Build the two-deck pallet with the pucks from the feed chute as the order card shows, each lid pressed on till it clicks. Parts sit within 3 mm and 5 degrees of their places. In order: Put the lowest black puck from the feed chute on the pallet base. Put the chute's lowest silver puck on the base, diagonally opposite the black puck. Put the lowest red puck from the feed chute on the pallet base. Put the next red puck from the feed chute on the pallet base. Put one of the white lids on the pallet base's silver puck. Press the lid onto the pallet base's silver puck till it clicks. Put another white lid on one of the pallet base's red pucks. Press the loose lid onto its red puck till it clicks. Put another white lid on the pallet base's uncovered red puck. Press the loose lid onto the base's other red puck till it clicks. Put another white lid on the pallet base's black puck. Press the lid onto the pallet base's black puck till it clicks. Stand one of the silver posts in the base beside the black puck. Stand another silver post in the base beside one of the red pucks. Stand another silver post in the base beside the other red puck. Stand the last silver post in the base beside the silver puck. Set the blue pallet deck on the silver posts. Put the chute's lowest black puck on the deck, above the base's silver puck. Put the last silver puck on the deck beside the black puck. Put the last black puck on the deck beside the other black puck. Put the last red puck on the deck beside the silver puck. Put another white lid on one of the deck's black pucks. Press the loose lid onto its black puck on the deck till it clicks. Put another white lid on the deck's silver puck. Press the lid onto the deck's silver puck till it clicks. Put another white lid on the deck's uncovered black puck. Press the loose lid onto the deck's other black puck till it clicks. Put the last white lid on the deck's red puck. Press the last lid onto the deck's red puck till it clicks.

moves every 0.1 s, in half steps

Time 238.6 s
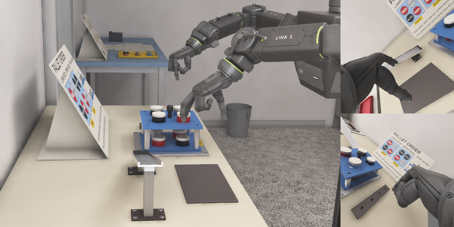C515 R508579651487596474411478460000t517537567i515540604m505537562r492534555l481533551e585531725 L522579525500600500599500511081t513510603i520412605m505411605r492466555l482467550e602524478

R498500540
hold
hold
hold
hold
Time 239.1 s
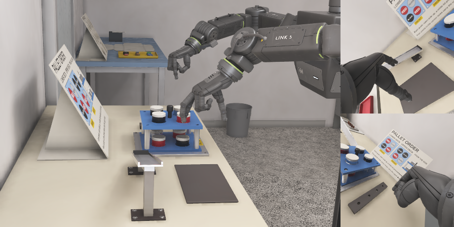C515 R508579655488596475411478460000t517537567i515540604m505537562r492534555l481533551e588533727 L522579525500600500599500511081t513510603i520412605m505411605r492466555l482467550e602524478

hold
hold
R504498498
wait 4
Ri500499500
Rt500500507i499506502m500500504r500500501
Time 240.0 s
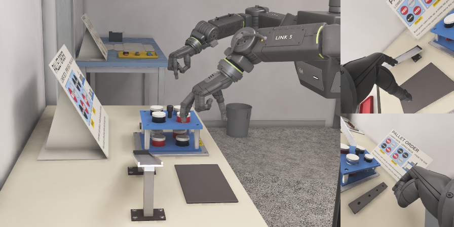C515 R508579654488596475411478460000t517537568i515540605m505536562r492534555l481533551e588533727 L522579525500600500599500511081t513510603i520412605m505411605r492466555l482467550e602524478

Rt499493524i499522504m499501517r500499511l501498504
Rt496472536i500537502m498519535r499506532l501500521
Rt496457529i502537499m498546538r497537545l498521539
Rt497460514i502528497m499546526r497552536l494550533
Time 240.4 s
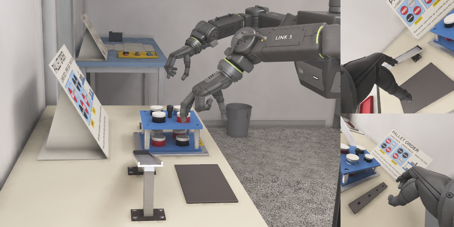C515 R508579654488596475411478460050t514507605i515577607m503563603r490550597l480539582e588533727 L522579525500600500599500511081t513510603i520412605m505411605r492466555l482467550e602524478

Rt499474501i504517497m500536509r499545516l494552516
Rm500517500r500527500l498533499
Ri502503499m500508499r500512498l501512495
Rl501507496
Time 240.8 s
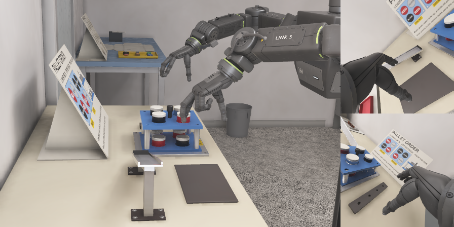C515 R508579654488596475411478460081t513490603i518587605m503589605r489589602l477583588e588533727 L522579525500600500599500511081t513510603i520412605m505411605r492466555l482467550e602524478

hold
Rr500501500
hold
hold
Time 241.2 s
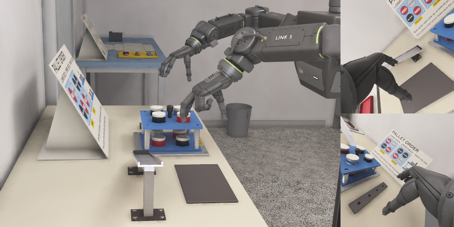C515 R508579654488596475411478460081t513490603i518586605m503590605r489590602l477588586e588533727 L522579525500600500599500511081t513510603i520412605m505411605r492466555l482467550e602524478

hold
hold
hold
hold
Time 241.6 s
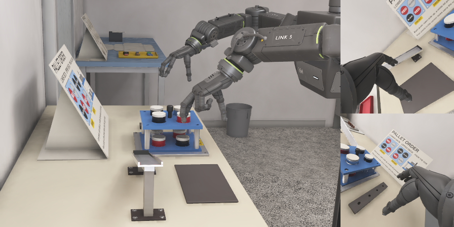C515 R508579654488596475411478460081t513490603i518586605m503590605r489590602l477588586e588533727 L522579525500600500599500511081t513510603i520412605m505411605r492466555l482467550e602524478

done
